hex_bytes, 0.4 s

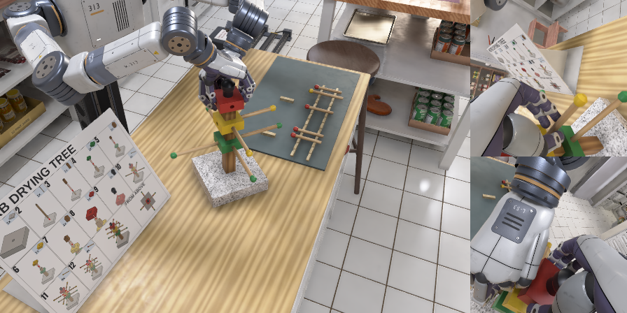R -15 594 806, 1 100 0, 91 0 41, 52, tips 19 13 124, 21 81 125, 4 79 125, -13 79 121, -28 76 109. L -40 658 858, 13 94 -32, 93 0 36, 11, tips 18 -34 124, 26 -60 126, 6 -60 124, -10 -43 56, -22 -42 51. Base. Camera 882, 0 70 71, 100 -1 0

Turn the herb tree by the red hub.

8008008007FF80081B9C07F37F68028008008008008008008008008008087E480084E83B6C07F58007E4CBD7E180F8007E67FA7F88007EF80680281584B80981484F800800800
